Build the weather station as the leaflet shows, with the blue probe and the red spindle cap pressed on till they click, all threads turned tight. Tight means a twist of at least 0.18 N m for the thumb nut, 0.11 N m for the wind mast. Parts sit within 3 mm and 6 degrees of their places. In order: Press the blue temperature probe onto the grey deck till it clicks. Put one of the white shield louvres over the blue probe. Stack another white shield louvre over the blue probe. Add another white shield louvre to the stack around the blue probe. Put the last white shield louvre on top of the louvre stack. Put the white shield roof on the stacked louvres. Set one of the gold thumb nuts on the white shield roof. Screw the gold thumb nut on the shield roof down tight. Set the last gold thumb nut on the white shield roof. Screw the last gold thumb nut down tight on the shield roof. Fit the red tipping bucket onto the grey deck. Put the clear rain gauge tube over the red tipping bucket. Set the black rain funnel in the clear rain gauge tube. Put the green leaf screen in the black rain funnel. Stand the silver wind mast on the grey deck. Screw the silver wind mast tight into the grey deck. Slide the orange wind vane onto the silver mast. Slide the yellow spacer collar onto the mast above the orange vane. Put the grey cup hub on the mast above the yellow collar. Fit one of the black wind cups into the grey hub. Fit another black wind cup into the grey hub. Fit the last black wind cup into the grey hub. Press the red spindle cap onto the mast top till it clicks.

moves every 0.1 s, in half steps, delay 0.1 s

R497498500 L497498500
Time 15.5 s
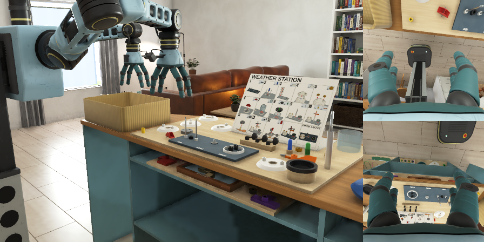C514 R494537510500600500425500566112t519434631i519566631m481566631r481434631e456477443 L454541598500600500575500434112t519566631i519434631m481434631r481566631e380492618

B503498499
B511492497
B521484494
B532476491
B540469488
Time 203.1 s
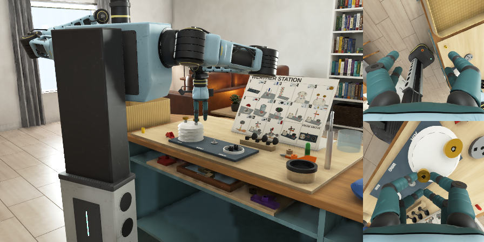C514 R523576579500600500503500600019t519483630i519518631m481505626r481494626e572517519 L416525626500600500595500533094t519555631i519445631m481445631r481555631e354499591

R484498477500656500500i500478490m500492496r500508496
R480498482500656500500
R478498486500656500500
R476498490500656500500
R475498496500656500500
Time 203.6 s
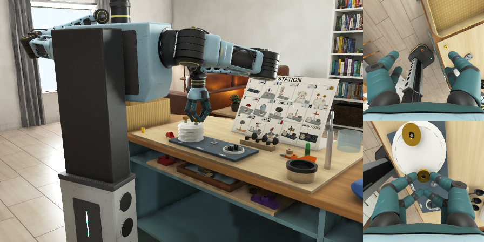C514 R520576575500600499592500539019t519482630i519518631m481506627r481494627e572519518 L416525626500600500595500533094t519555631i519445631m481445631r481555631e354499591

R474498501502656499500
R477498506500658500500
R478498511502658499500
R482498516500658500500
R487498519502656499500
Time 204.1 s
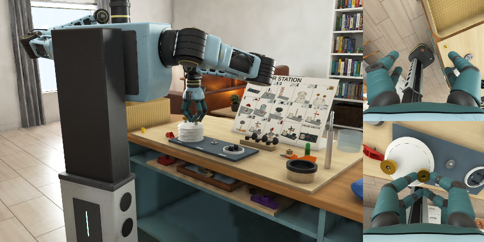C514 R516576575500600499579500439019t519482630i519518631m481506627r481494627e569524521 L416525626500600500595500533094t519555631i519445631m481445631r481555631e354499591

R492498520500656500500
R496498522502656499500
R501498522502656499500
R507498520502656499500
R511500519500656500500
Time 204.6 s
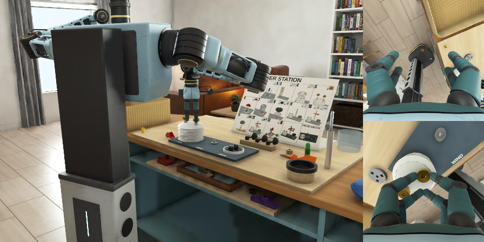C514 R514576580500600500486500401019t519482630i519518631m481506627r481494627e565529524 L416525626500600500595500533094t519555631i519445631m481445631r481555631e354499591

R516498516500656500500
R521498512500656500500
R523498508502656499500
R524498503502658499500
R525498497500658500500
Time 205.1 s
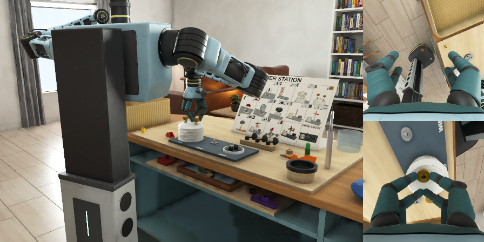C514 R517576583500600500407500464019t519482630i519518631m481506627r481494627e563533523 L416525626500600500595500533094t519555631i519445631m481445631r481555631e354499591

R524498493500650500500
R517498493500610500500
hold
R504498495
hold
